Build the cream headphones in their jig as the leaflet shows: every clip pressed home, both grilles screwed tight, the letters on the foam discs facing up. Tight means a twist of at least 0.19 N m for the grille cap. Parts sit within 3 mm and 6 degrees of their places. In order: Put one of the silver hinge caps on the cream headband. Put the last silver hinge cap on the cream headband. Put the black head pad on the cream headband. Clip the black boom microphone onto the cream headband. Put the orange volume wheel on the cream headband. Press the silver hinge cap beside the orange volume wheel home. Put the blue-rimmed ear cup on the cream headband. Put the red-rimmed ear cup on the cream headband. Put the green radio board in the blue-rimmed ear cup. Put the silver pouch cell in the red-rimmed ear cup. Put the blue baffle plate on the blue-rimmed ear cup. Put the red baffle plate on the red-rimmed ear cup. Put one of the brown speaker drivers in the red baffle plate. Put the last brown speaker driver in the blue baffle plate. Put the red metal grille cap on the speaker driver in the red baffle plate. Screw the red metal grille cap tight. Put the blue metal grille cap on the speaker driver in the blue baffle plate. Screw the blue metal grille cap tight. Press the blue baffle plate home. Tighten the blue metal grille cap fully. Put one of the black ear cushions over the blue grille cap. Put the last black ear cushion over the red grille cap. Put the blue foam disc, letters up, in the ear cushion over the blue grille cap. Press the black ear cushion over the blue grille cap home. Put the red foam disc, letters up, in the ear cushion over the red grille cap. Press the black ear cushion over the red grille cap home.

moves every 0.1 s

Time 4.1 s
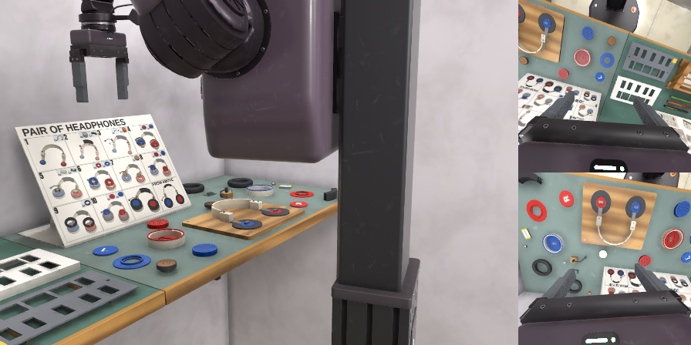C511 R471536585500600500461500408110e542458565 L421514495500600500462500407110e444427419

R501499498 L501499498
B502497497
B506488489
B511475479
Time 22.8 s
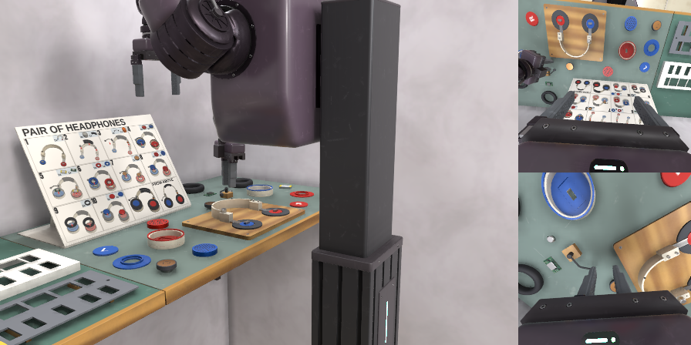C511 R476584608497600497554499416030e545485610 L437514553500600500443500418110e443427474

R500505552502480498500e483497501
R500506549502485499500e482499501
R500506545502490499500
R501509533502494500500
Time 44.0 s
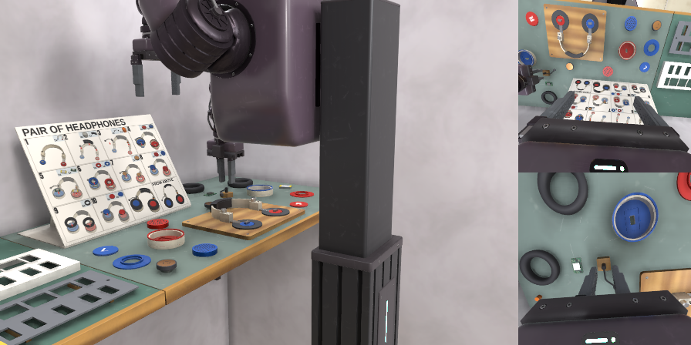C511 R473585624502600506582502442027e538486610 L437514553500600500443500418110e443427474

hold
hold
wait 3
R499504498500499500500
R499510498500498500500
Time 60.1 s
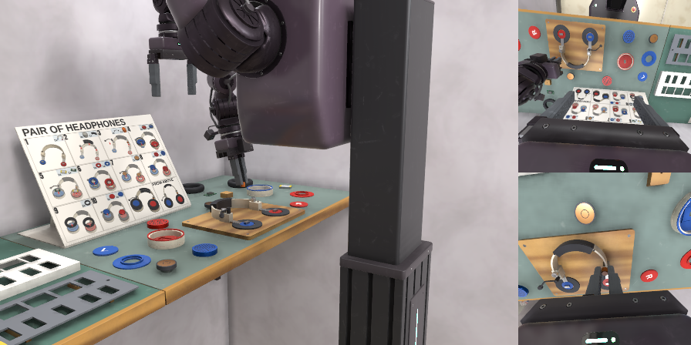C511 R485578584520597486558500581012e535473601 L447515547500600499443500418110e453427467

hold
hold
hold
hold
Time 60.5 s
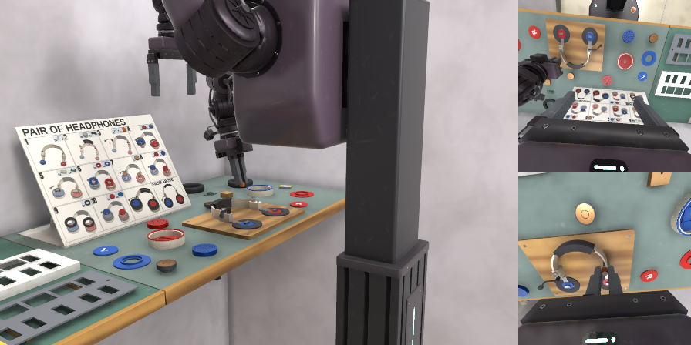C511 R487578583519597486558500581012e536472601 L448514546500600500443500418110e453427467

hold
hold
R505495496
R513492491
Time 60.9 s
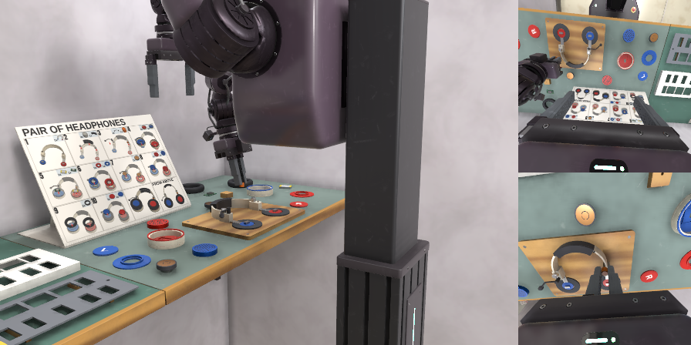C511 R486578583520597486558500581012e537472601 L447515547500600499443500418110e453427467

R522501486
R527512483500499500500 L502498497
R521516486
R511515492
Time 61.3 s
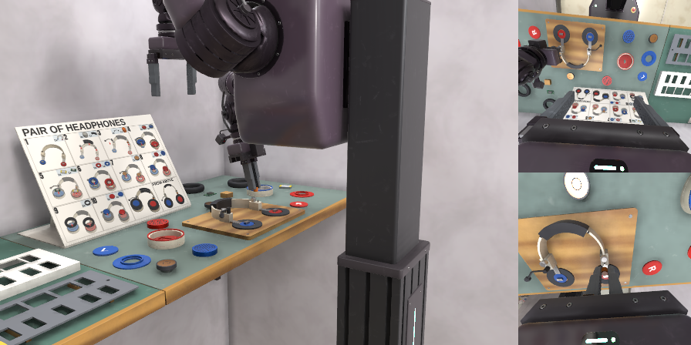C511 R495580578520597486557500582012e543475602 L448514546500600500443500418110e453427467

R504512496
R501507498
hold
hold
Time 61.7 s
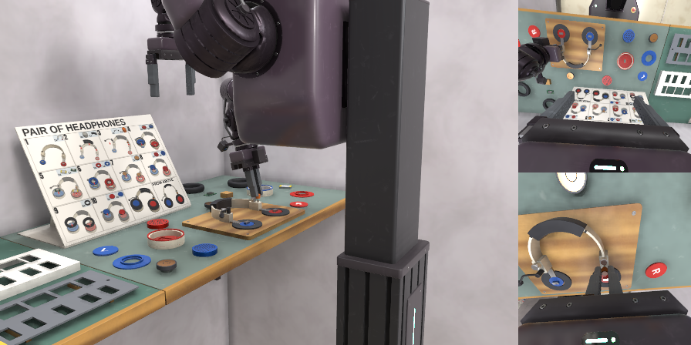C511 R497585577520597486557500582012e543477602 L447514546500600499443500418110e453427467

hold
hold
hold
hold
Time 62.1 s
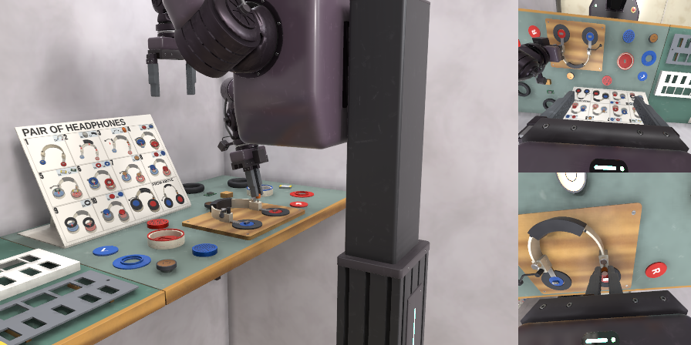C511 R497585577520597486557500582012e543477602 L448514546500600500443500418110e453427467

hold
hold
R501501498
R500503498
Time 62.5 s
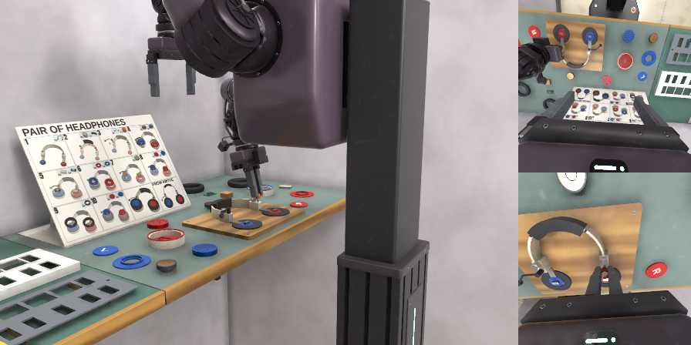C511 R497585577520597486557500582012e543477602 L448514546500600499443500418110e453427467

R500506499e498508501
R500508499e500511502
R501509499e498509501
R500507499e499509501
